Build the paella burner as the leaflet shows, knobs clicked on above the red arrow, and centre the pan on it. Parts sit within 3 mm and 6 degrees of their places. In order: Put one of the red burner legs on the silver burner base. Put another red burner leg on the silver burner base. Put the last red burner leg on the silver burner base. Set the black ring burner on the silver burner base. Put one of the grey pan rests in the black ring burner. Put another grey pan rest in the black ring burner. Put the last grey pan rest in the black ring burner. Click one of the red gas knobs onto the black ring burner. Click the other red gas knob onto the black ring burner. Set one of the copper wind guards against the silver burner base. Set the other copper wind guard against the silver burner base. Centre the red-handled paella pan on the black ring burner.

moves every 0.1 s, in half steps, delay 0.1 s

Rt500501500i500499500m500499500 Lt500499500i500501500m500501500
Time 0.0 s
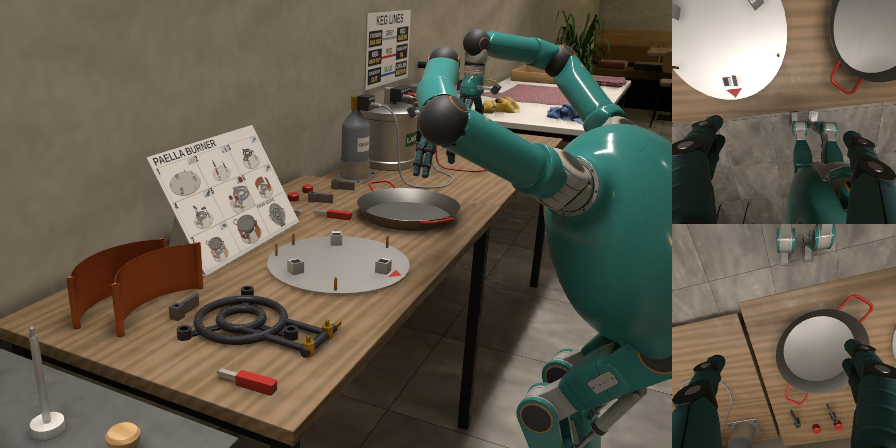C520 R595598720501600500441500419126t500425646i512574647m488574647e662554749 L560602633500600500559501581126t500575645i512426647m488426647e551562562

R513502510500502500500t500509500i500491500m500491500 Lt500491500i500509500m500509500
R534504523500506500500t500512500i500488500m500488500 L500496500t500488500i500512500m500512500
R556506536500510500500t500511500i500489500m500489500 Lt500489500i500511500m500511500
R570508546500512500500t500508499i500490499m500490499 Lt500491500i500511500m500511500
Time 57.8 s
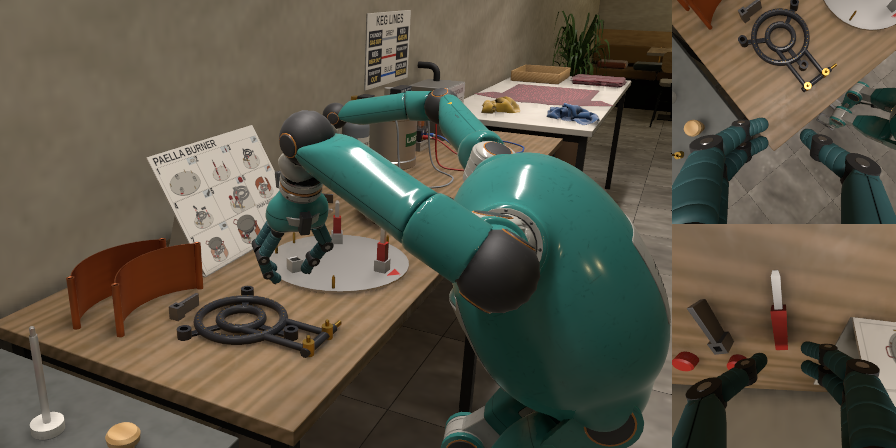C520 R481644718467594510471500404037t500473646i512526647m488526647e570578690 L485604484488594532593500536034t500526646i512475646m488475647e547577424

R516520498498498499500
R507516499
hold
hold
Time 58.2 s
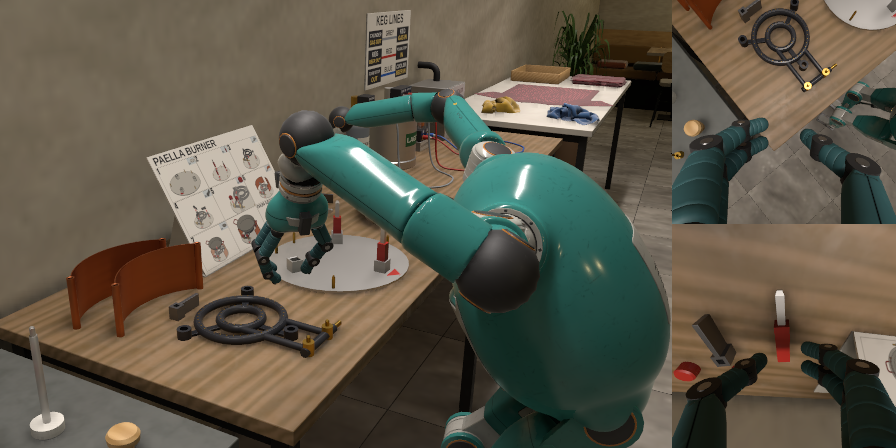C520 R484647718467594509472500404037t500473646i512526647m488526647e574579691 L485604484488594532593500536034t500526646i512475646m488475647e547577424

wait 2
R501520503
R500538504
R501540503
R500532500502500501500
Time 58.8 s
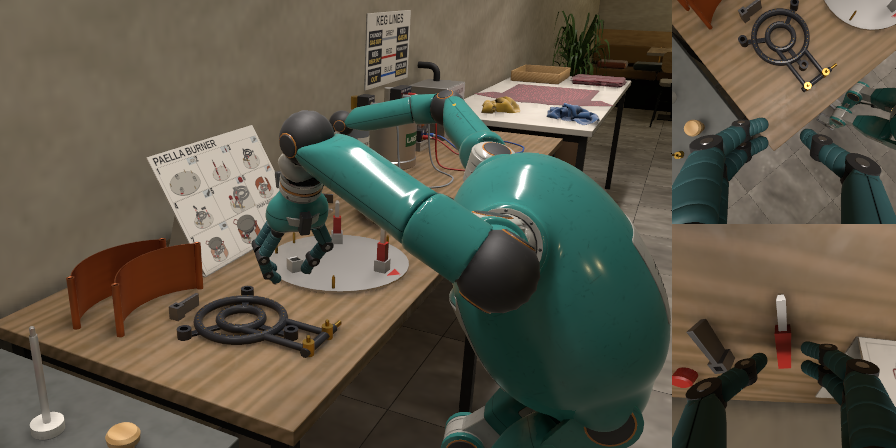C520 R485651718467594509472500404037t500473646i512526647m488526647e574580691 L485604484488594532593500536034t500526646i512475646m488475647e547577424

R500526500
R500520500e494496498
R502512501
hold
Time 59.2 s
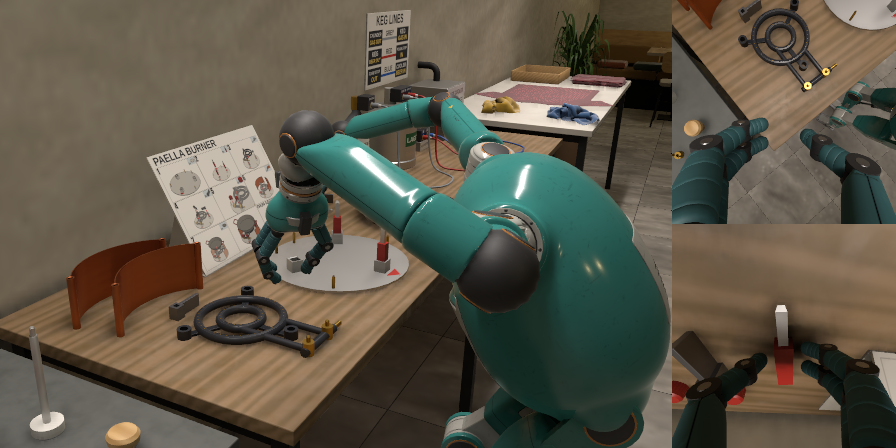C520 R485658718467594510472500404037t500473646i512526647m488526647e572580691 L485604484488594532593500536034t500526646i512475646m488475647e547577424

hold
hold
Rt500505500i500494500m500495500
hold
Rt500505500m500495500
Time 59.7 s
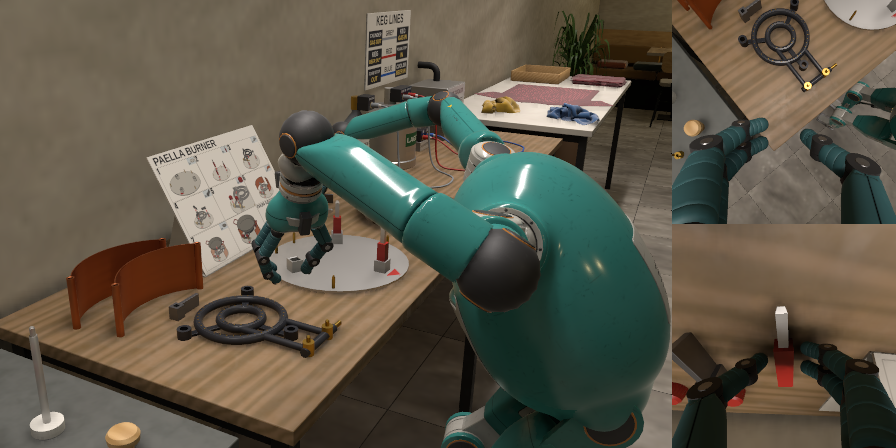C520 R485658718467594510472500404033t500475646i512525647m488525647e572580691 L485604484488594532593500536034t500526646i512475646m488475647e547577424

Rt500505500i500494500m500495500
Rt500505500i500494500m500495500
Rt500505500m500495500
Rt500505500i500494500m500495500
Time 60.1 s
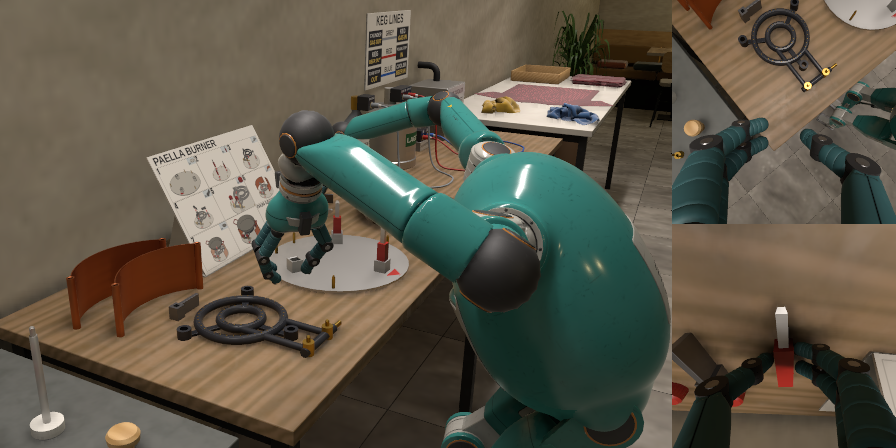C520 R485658718467594510472500404021t500481646i512518647m488519647e572580691 L485604484488594532593500536034t500526646i512475646m488475647e547577424

Rt500505500i500499500m500495500
Rt500502499i500498499m500499499
Rt500513494i500489496m500491496
Rt500524487i500480491m500481491
Rt500531482i500474488m500475488
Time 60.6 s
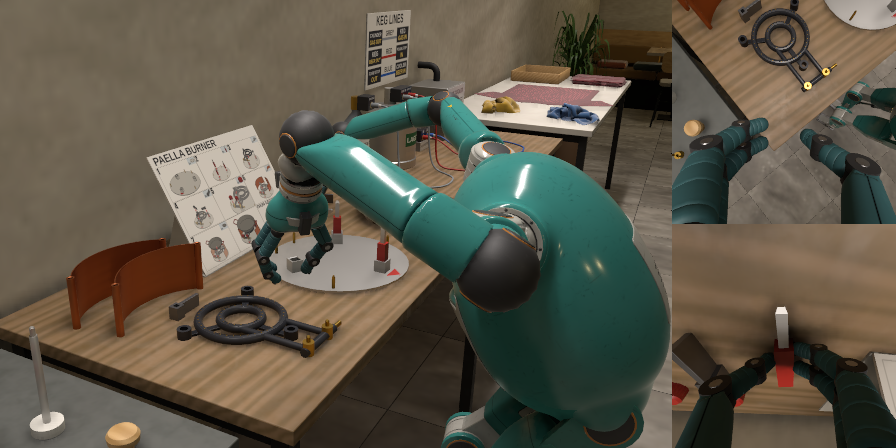C520 R485658718467594510472500404016t500484645i512516647m488516646e572580691 L485604484488594532593500536034t500526646i512475646m488475647e547577424

R500488500t500528485i500476489m500477490
R498462499t500521490i500481492m500482493
R499444493499494497500t500520490m500483493
R498438484498486490500
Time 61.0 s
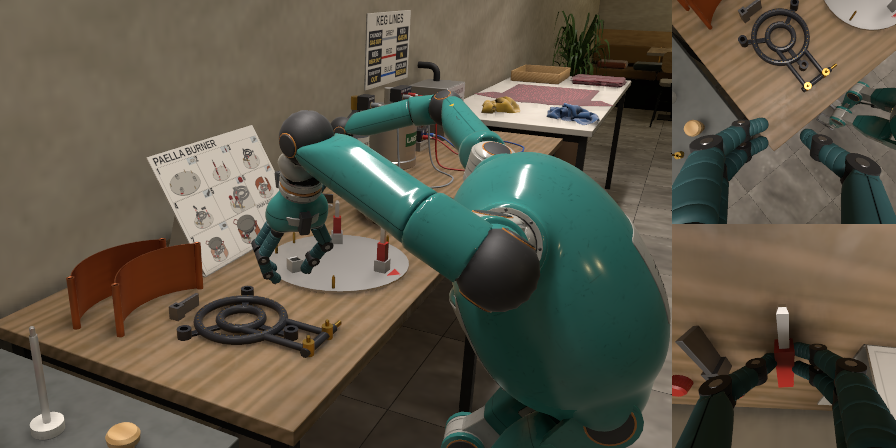C520 R485653718467594510473500404014t500485645i512516646m488516646e573579691 L485604484488594532593500536034t500526646i512475646m488475647e547577424

R497436475497474481500t500523488i500479491m500480492
R493428465497460475500t500526486i500477490m500478490
R493426454499454471500t500529484i500475489m500476489
R493430443500452468500i500475488e437470470
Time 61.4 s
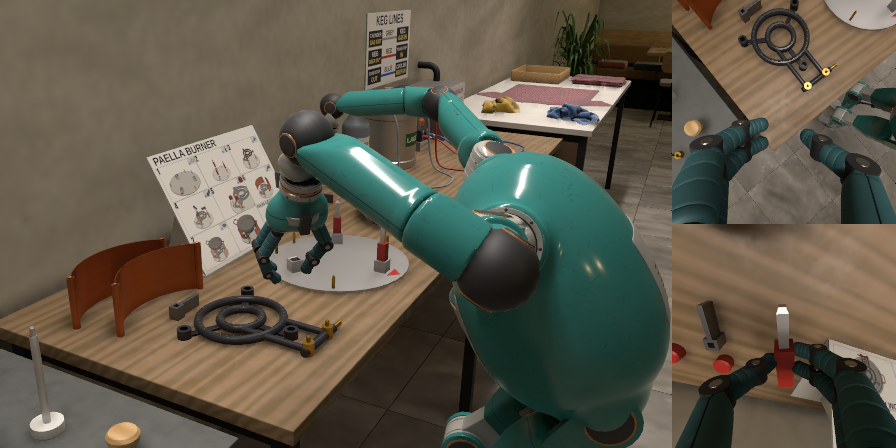C520 R484638711480598501496501400014t500485645i512516646m488516646e569576689 L485604484488594532593500536034t500526646i512475646m488475647e547577424

R491438432504450465500e434466462
R492450421507450466500
R493464413511450468500
R492476408515450469500
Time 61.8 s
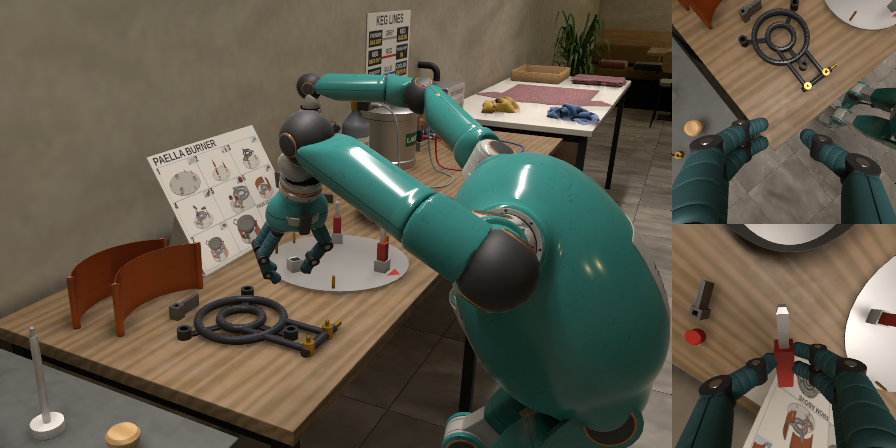C520 R483626696505600502534500406014t500485644i512516646m488516646e556570682 L485604484488594532593500536034t500526646i512475646m488475647e547577424

R491482406516452472500e452474459
R492488404518452473500e452474454
R495494403521450474500e453476452
R497498403523450475500e453480450
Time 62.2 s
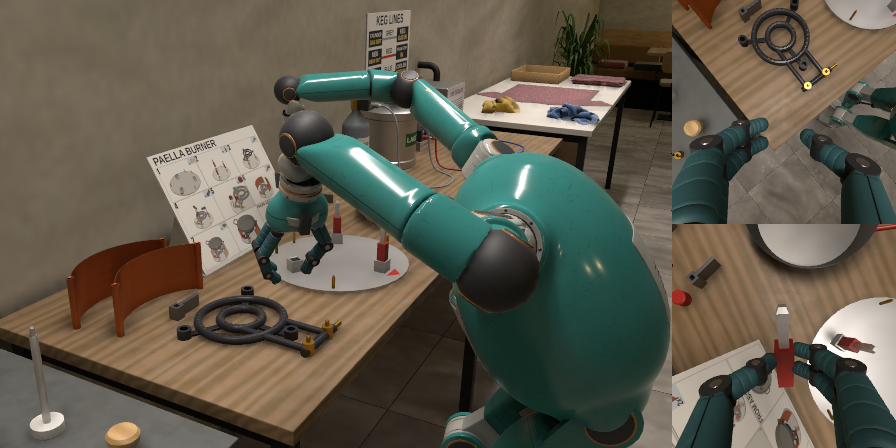C520 R482622675522595521567501426014t500485644i512516646m488516646e545565674 L485605484488594532593500536034t500526646i512475646m488475647e547577424

R497498403526450478500e455480447
R497502403527450481500e455480440
R497502403528452484500e458480435
R496500405529454488500
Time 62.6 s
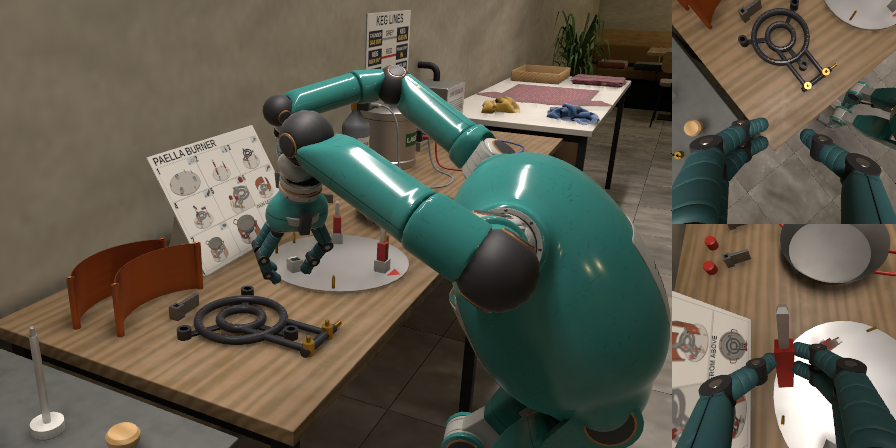C520 R481622655523584549590500457014t500485644i512516646m488516646e535560662 L485605484488594532593500536034t500526646i512475646m488475647e547577424

R497502403530452491500
R500502405531452493500
R501506403534450497500e468484415
R500510407532450500500e470488410
